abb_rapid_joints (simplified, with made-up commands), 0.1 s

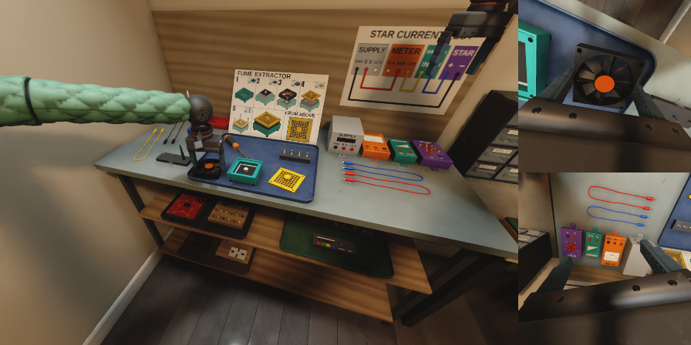R joints -14 122 23 96 121 -92 16, 672 -586 1147, 0 0 -100, 0 100 0, 110. L joints 107 37 -111 107 99 -76 52, 747 109 830, 0 0 -100, 24 97 0, 92. Torso joints 489. Camera 147 -12 1261, 78 -8 -62, -11 -99 0
T_ROB_R: MoveAbsJ [-13.8,121.9,22.5,95.5,121.2,-92.2,16.4], v10, fine, tool0;
T_ROB_R: g_MoveTo 110.0;
T_ROB_L: MoveAbsJ [106.6,37.0,-110.8,106.7,99.3,-76.1,52.4], v10, fine, tool0;
T_ROB_L: g_MoveTo 91.6;
Set_torso [489.2];

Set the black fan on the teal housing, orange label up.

T_ROB_L: MoveAbsJ [107.5,37.1,-109.8,106.7,100.4,-77.5,52.2], v60, fine, tool0;
T_ROB_L: g_MoveTo 85.6;
